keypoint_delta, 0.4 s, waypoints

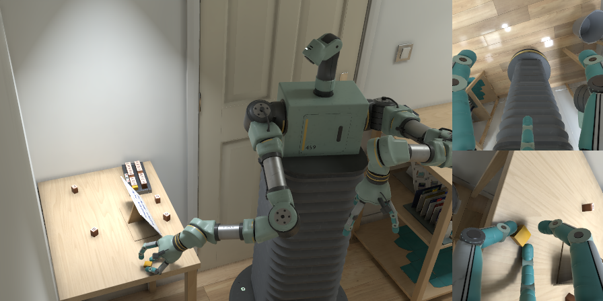R -215 1338 1294, -71 69 13, -19 -36 91, 35, tips 0 -26 147, 22 13 147, -22 13 147. L 436 1003 1151, 0 100 0, -80 0 -60, 142, tips 0 82 147, 71 -41 147, -71 -41 147. Base. Camera 1361, 2 56 83, 100 -4 0

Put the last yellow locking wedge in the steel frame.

R501502500499499504501502496t500504500i495498500m503499500 L500500500 B500500500
